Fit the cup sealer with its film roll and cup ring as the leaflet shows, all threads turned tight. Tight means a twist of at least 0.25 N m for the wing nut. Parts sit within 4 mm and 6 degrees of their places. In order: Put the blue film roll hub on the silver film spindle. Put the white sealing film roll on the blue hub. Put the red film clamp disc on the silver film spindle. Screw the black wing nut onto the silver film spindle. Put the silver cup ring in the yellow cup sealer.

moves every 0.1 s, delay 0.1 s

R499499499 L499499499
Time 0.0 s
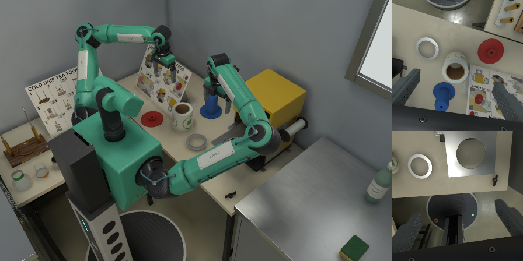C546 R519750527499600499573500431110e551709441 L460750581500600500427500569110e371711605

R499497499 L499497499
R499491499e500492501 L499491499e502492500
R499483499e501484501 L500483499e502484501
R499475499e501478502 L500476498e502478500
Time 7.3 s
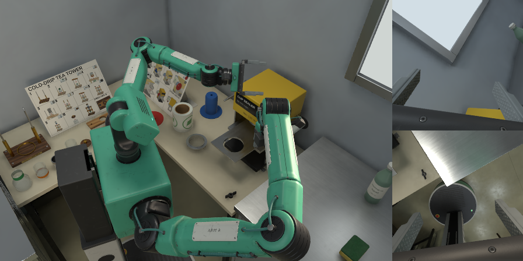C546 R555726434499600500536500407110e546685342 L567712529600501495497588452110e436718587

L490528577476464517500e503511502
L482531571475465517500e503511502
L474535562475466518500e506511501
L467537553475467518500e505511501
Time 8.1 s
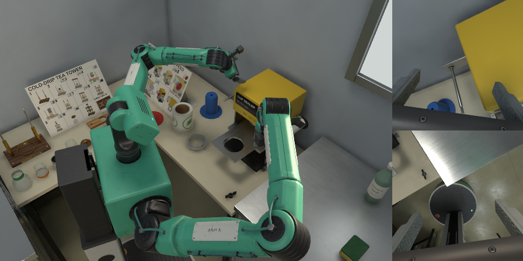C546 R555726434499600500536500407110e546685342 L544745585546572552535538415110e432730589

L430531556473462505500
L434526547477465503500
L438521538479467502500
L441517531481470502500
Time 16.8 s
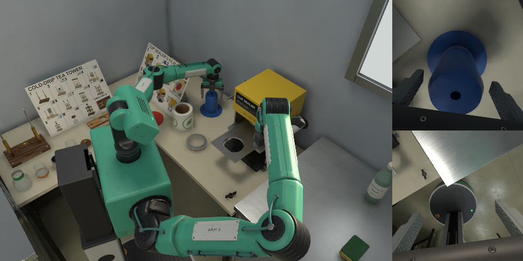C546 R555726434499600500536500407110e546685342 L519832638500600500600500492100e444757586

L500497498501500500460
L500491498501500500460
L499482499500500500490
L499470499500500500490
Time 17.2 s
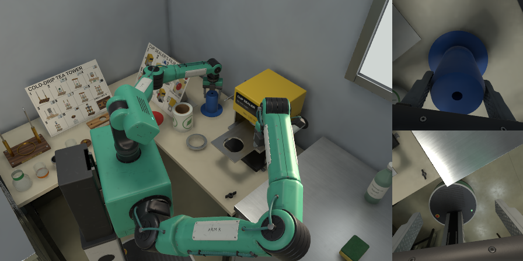C546 R555726434499600499536500407110e546685342 L520830638500600500600500492072e443756587

L498463499500500500490
L499473498
L499489498
hold
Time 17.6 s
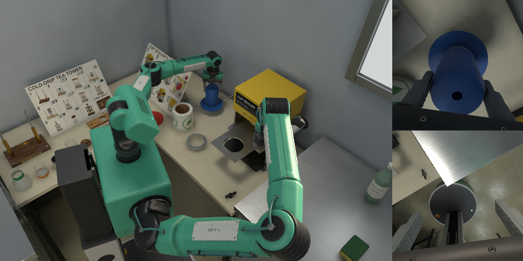C546 R555726434499600500536500407110e546685342 L519819638500600500600500492072e441752588

L500498499
L500497497501499499500
L500491486504497494500e478494503
L500486472508494488500e458491506
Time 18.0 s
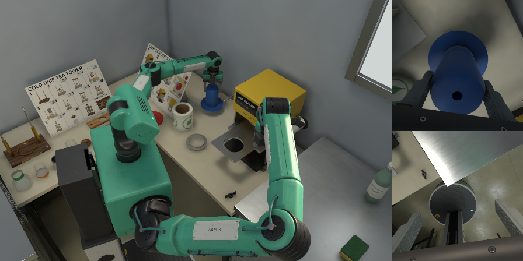C546 R555726434499600499536500407110e546685342 L520819637501600501600499493072e441752588

L499484459510491482500e443491504
L497487452510489478500e439492500
L494491448509488474500e442488497
L492496447508487472500e446489493
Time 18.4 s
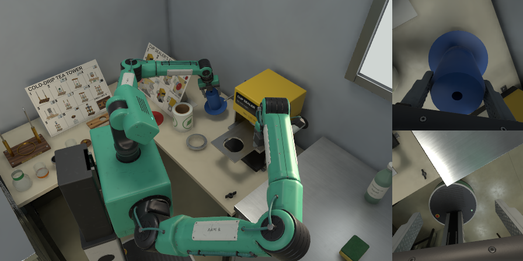C546 R554726434499600500536500407110e546685342 L519813618532593521594467506072e411746589

L491499449507487473500
L491500452506487474500
L491500455506488475500
L490500457506489476500
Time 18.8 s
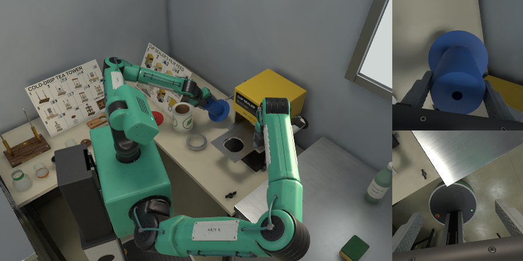C546 R555726434499600500536500407110e546685342 L516813598558572538572433516072e396743585

L490498458506490477500
L490498457506489475500
L489498455506488474500
L490497457506489474500
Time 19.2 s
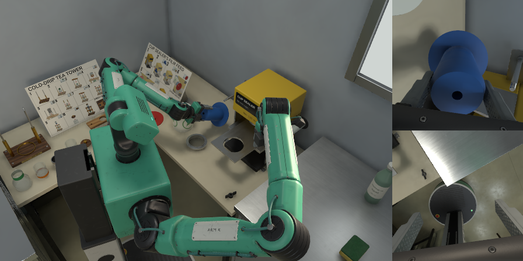C546 R555726434499600500536500407110e546685342 L511814580571545554542411519072e397746586

L491496464505491478500
L493497475503493485500
L497498488502497493500
hold
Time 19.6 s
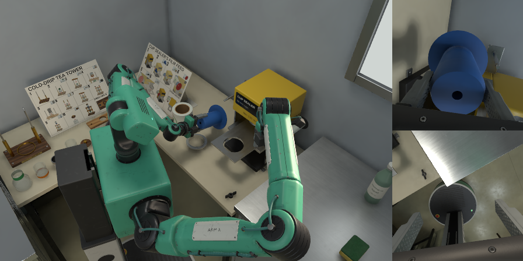C546 R555726434499600500536500407110e546685342 L509814569573526563519403517072e405755587

hold
L499498500
hold
hold
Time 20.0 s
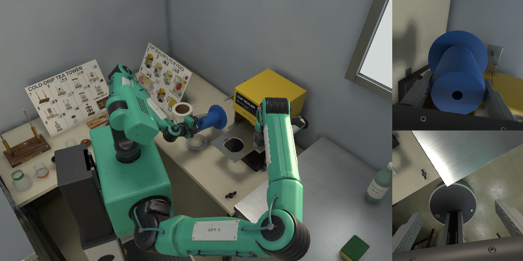C546 R555726434499600500536500407110e546685342 L509814569573526563520403517072e405755587

L499498500
hold
hold
L500495499501500499500
L503481500505500494500
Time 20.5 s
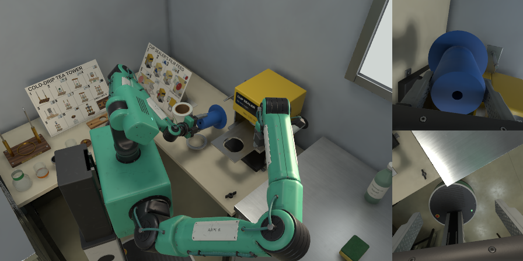C546 R555726434499600500536500407110e546685342 L508814570573526563520403517072e404755587

L506466501509500489500
L510459504511500487500
L513461507511500487500
L514475509507500492500
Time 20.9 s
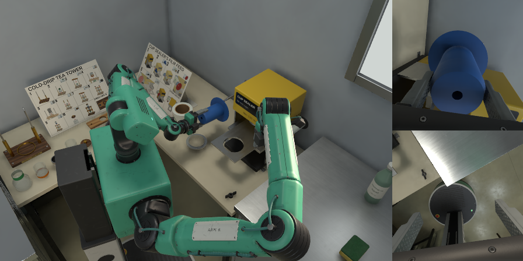C546 R555726434499600500536500407110e546685342 L512800571576507565505400505072e405754587

L513490510
L511497509501500499500
L510498508e506499502
L506498504
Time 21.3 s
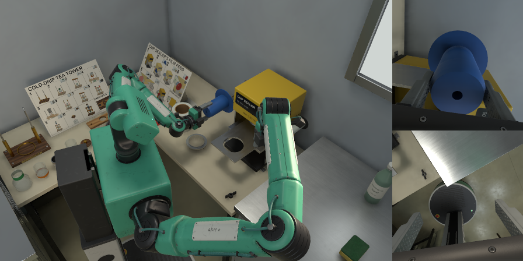C546 R555726434499600500536500407110e546685342 L518796576576501565500400500072e407755587

hold
hold
hold
hold
hold
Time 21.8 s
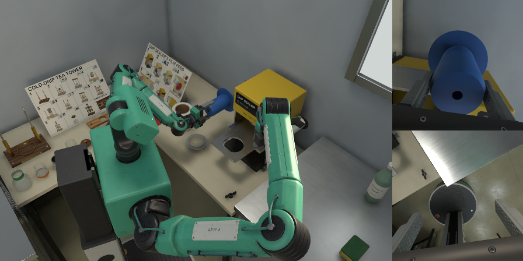C546 R555726434499600500536500407110e546685342 L519796577576501565501400500072e407754587

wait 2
L509498507
L521498516
L531498524
L535498528
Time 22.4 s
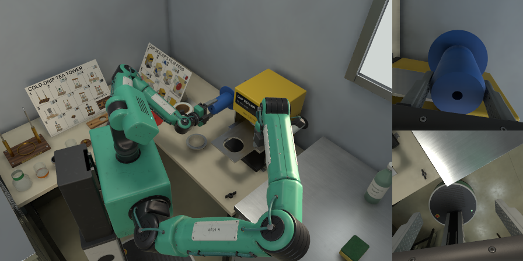C546 R555726434499600500536500407110e546685342 L526796583576501565501400501072e411756587

L537498530
L539498530e524504502
L540498530e527506501
L538497528e526507500
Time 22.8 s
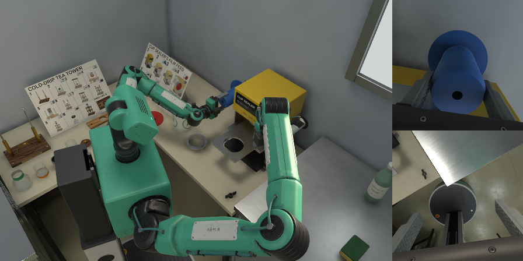C546 R554726434499600499536500407110e546685342 L542796597576501565501400501072e419758588

L528497519
L516497509
L507497501
hold
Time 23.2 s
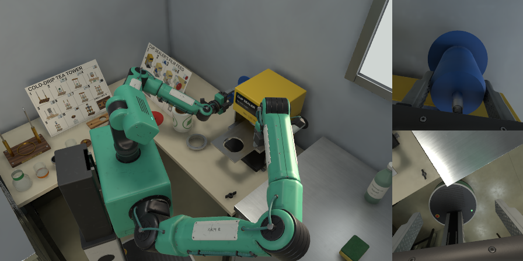C546 R554726434499600500536500407110e546685342 L549796603576501565501400501072e424759588

hold
hold
L505497500501501500520
hold
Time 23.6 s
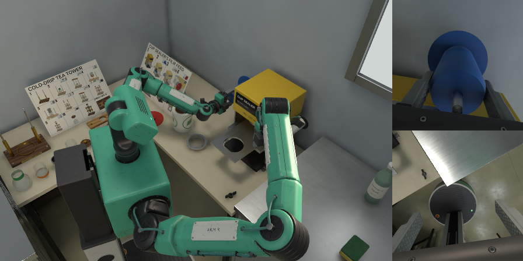C546 R554726434499600500536500407110e546685342 L550796603576501565501400501084e424759588

L503499500
hold
L498499498
L488500489
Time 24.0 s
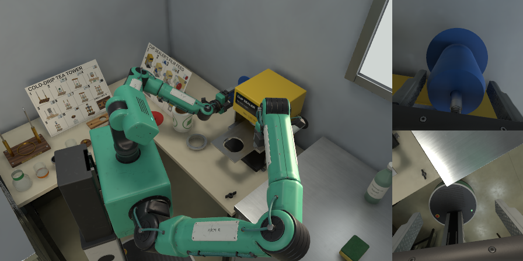C546 R555726434499600500535500407110e546685342 L550796603576501565501400500092e424759588

L474500478
L460499467
L451499463498500501494
L450505475492499509500
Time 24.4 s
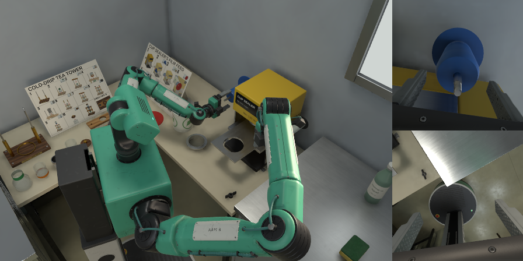C546 R555726434499600500536500407110e546685342 L536796591576502564501400501086e415757588

L451511491485499518492
L454514502481500523500
L455515505479500525493
L454515505479500526500
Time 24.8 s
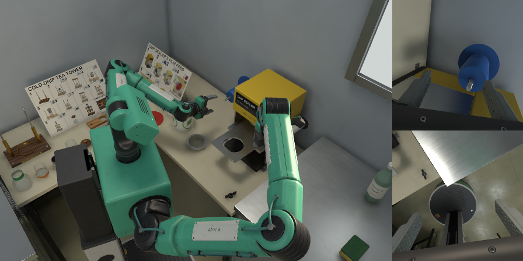C546 R555726434499600500536500407110e546685342 L516802591569540560531408526071e396744585

L455513504479500525493
L454513504478500525500
L454513504478500525493
L453512504478501525500e481492491
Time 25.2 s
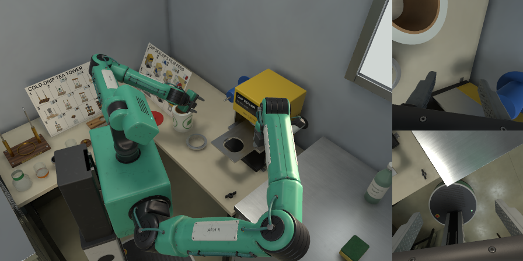C546 R555726434499600500536500407110e546685342 L497807593548577542559437551057e383735580

L453511503478501526492
L453509503478500526500
L453508503479500525496
L460505502482501521500
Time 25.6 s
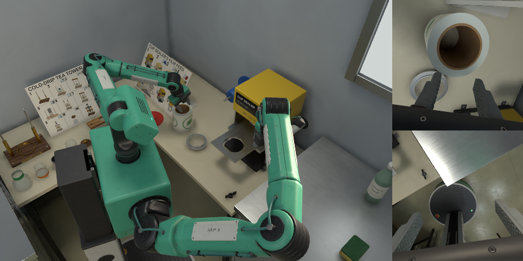C546 R555726434499600500536500407110e546685342 L478812596516598514574479564045e379733578

L468503501486501517500
L482502500492500510500
L493501500
hold
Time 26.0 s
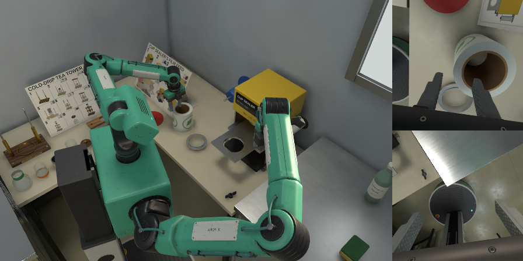C546 R555726434499600500536500407110e546685342 L469813596501600500576499565045e380733579

hold
hold
L499498499500500501500
L500508501
L501524503
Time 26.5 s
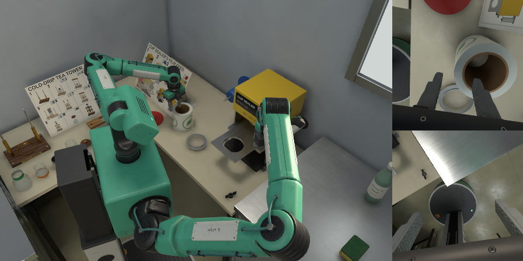C546 R555726434499600500536500407110e546685342 L469813596500600500576500565045e380733579

L501534503
L501533501
L500527500
L499520498
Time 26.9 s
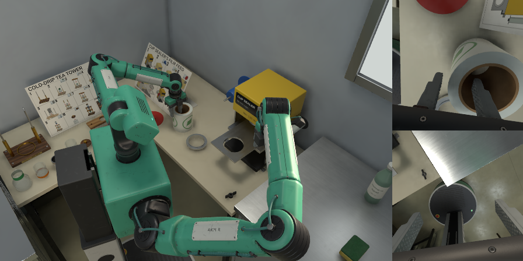C546 R555726434499600499536500407110e546685342 L470829598500600500576501565045e385736581

L499511499501499500460
L500505499501500500460
L500501499500500500461
hold
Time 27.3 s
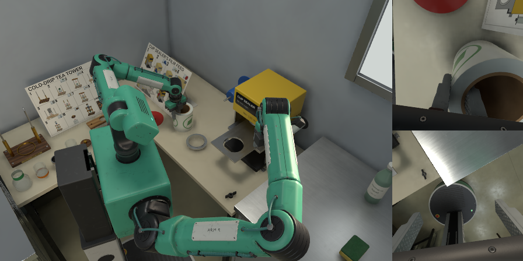C546 R555726434499600500536500407110e546685342 L470832598500600501576500565020e386737582

hold
hold
L499495498
L499488498
L500477499
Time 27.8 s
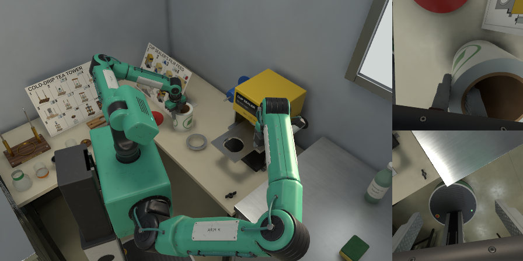C546 R555726434499600499536500407110e546685342 L469831597499600499576502565020e386737582

L501464500
L499464499
L499478499
hold
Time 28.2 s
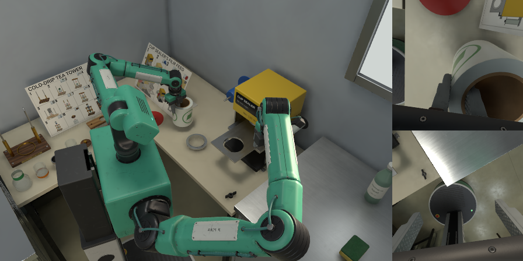C546 R555726433499600500536500407110e546685342 L469819597499600499576501565020e383734580

L500498499501500499500
hold
hold
L504496495505500494500
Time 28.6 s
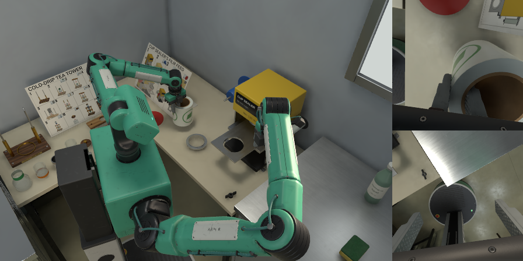C546 R555726434499600499536500407110e546685342 L469820598499600500576501565020e382734580

L509496491509500489500
L513495487512501485500e487496493
L516494485514501482500
L518493484516501480500
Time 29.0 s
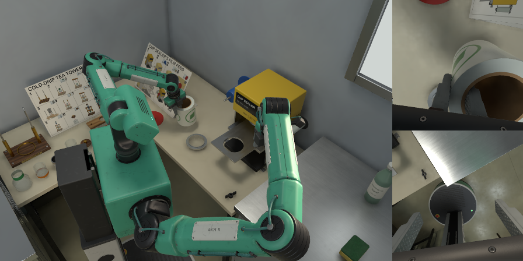C546 R555726434499600500536500407110e546685342 L475819593519597516574475563020e377732577

L518493484516501480500
L518491483515501480500
L518491483515501480500
L518491484515501480500
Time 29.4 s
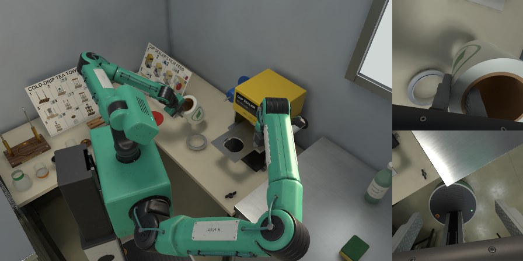C546 R555726434499600499536500407110e546685342 L483817587544582536563443552020e374731576

L519490484515501480500
L519489484516501481500
L520489483516501481500
L521489484516500480500
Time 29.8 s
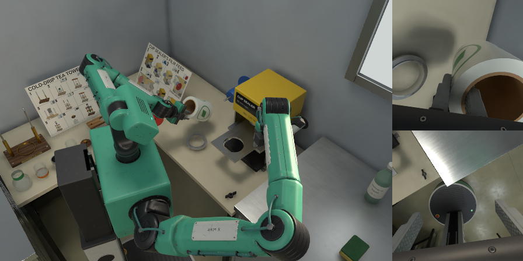C546 R555726434499600500536500407110e546685342 L491814581564558551545418536020e379735578

L522488485516500480500
L525489486516500480500
L528490488516499481500
L533490490516498482500
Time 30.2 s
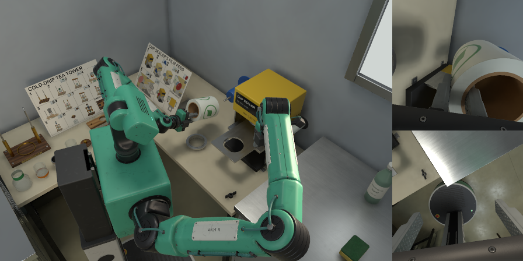C546 R555726434499600500536500407110e546685342 L501811575575525561519403516020e395746585

L538490495515498483500e556532509
L538492505511498487500e545521506
L535493514507499492500
L526495516
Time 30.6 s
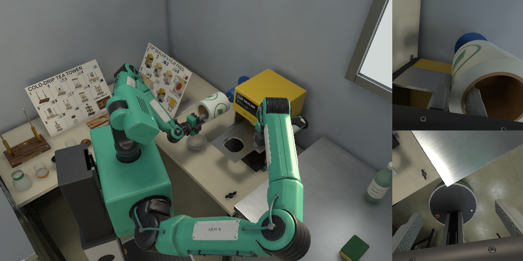C546 R555726434499600499536500407110e546685342 L516809576576502565501400501020e411755588

L518496514
L509497508
hold
hold
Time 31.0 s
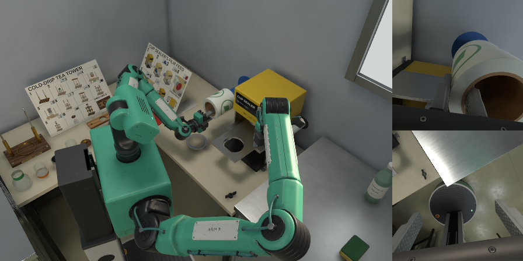C546 R555726434499600500536500407110e546685342 L523808581576500565500400500020e416756588

hold
hold
L506496505
L513496511
L519496516
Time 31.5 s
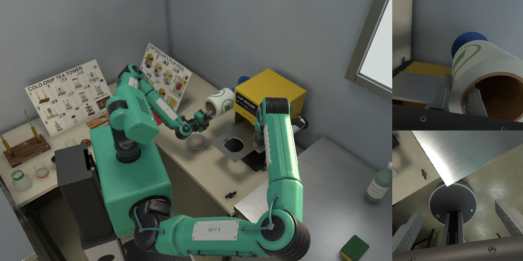C546 R555726434499600500536500407110e546685342 L525808583576500565500400500020e417756588

L522497518
L527497522
L529497523e520500501
L525497520
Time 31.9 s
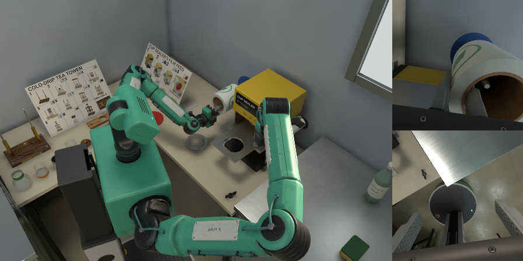C546 R555726434499600499536500407110e546685342 L536808593576501565501400500020e422756588

L518497515501500499512
L508497507
hold
hold
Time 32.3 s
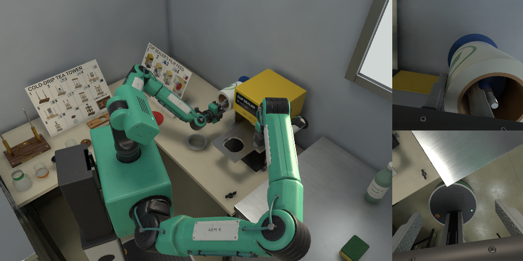C546 R555726434499600500536500407110e546685342 L541807597576500565500400500032e425757588

L498500497
L488500489
L477500480
L475499479
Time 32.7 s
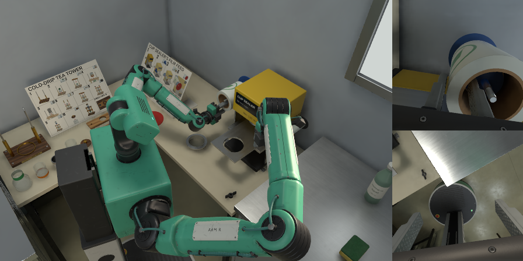C546 R555726434499600499536500407110e546685342 L537808593576500565500400500032e423757588

L480497483500500500514
L489490490
L497483496500500500532
L500474499
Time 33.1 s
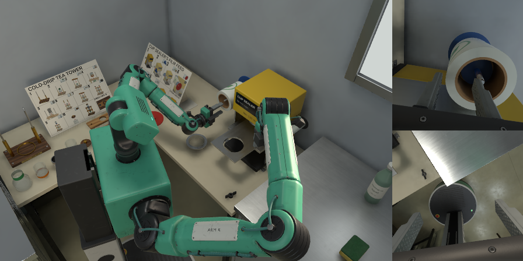C546 R555726434499600500536500407110e546685342 L531806588576500565500400500056e419756588

L500471498500500500519
L499479498
L500491500
L508498506
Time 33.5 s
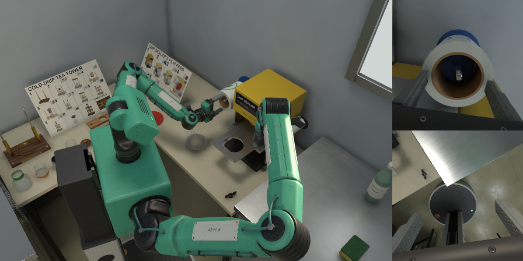C546 R555726434499600500536500407110e546685342 L531797589576500565500400500086e415752588

L515499511e512500501
L518499514e515499501
L517499514
L515498512
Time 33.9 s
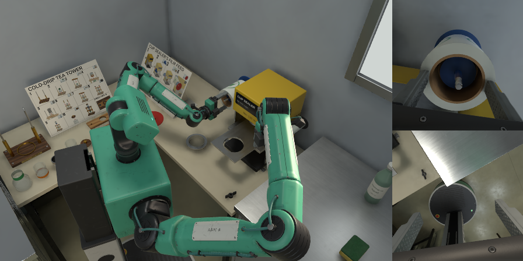C546 R555726434499600500536500407110e546685342 L538797594576500565500400500086e419752589

L511498509
L506498505
hold
hold
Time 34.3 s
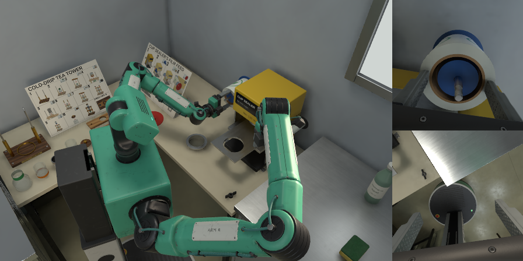C546 R554726433499600500536500407110e546685342 L541797597576500565500400500086e421753589

hold
L490498491
L476499482500499500500
L461503480496498502500
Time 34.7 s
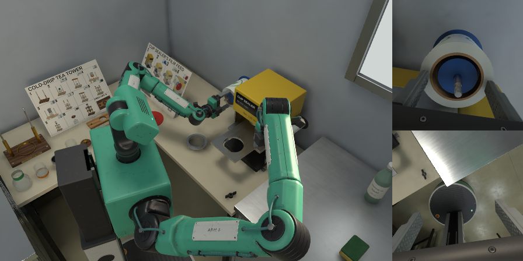C546 R555726434499600499536500407110e546685342 L537797593576500565500400500086e418752589

L451508486491496505497
L444516500484493508500
L444522512479491511497
L443526519476489512500
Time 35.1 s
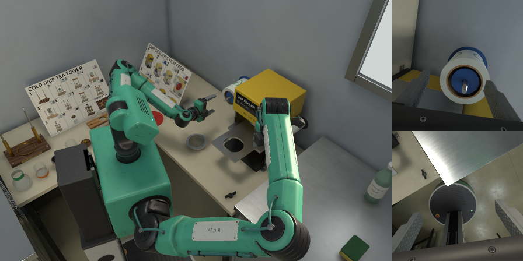C546 R554726434499600500536500407110e546685342 L515803593569523569510403522080e401747587

L443526519476489512500
L443526518476490513500
L442526516475490513495
L442525516475490512500e461486481
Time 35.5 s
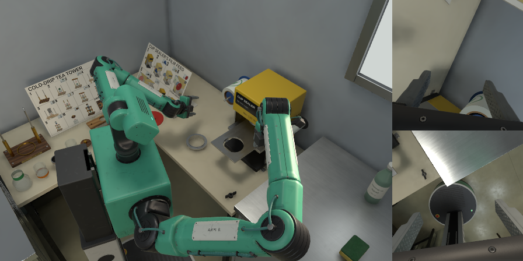C546 R555726434499600500536500407110e546685342 L491815601551558564520420556075e382738580

L442525516476490513500
L443524515476490513500
L442524513476490513495
L442523513475489513500
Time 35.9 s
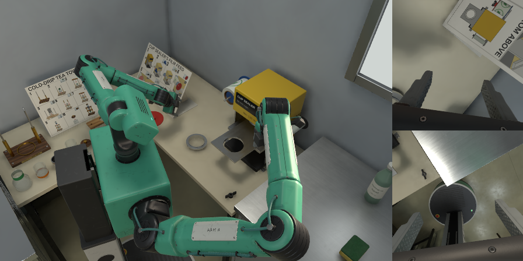C546 R555726434499600500536500407110e546685342 L466825609529584545522448583070e370731573

L442522513475489513500e492490494
L443521513475490512500e496495497
L445520512476490512496e502498501
L453516509480492510500e506502504
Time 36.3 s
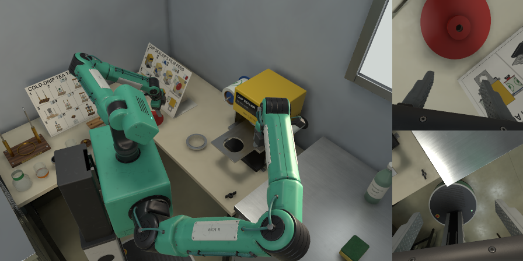C546 R555726434499600500536500407110e546685342 L442835615508599515513484598066e368728571

L465511506484494508500
L481505503491496505500
L492501500
hold
